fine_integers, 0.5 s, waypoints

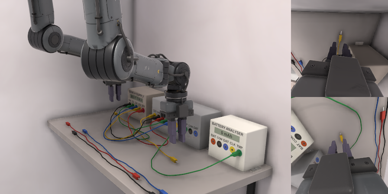R 371 -83 80, -1 -10 -100, -99 11 0, 22. L 407 461 83, 5 9 -99, 99 -10 4, 22. Base. Camera -226 -906 476, 49 84 -25, 87 -50 1
37071,-8324,8019,20532,-22831,1047,2210,40732,46116,8342,-22997,-20835,-1562,2211,0,0,0

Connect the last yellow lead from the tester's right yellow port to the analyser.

36580,-7862,6947,20550,-22803,1039,2210,41216,47050,7033,-22833,-20956,-1575,2211,-7,1,0
